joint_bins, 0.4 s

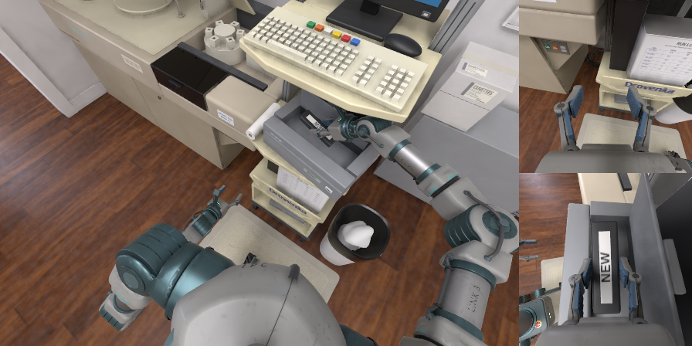R joints 90 17 -94 75 -84 40 -19, 604 95 1046, 32 64 -70, 94 -32 13, 44. L joints -32 20 1 109 -11 -11 31, 355 334 741, 91 0 -41, 0 -100 1, 72. Torso joints 395. Base. Camera 27 33 1685, 44 22 -87, 47 -88 1

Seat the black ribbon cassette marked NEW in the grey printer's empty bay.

126 127 129 125 129 128 124 80 128 128 128 128 128 128 128 191 128 128 128 128
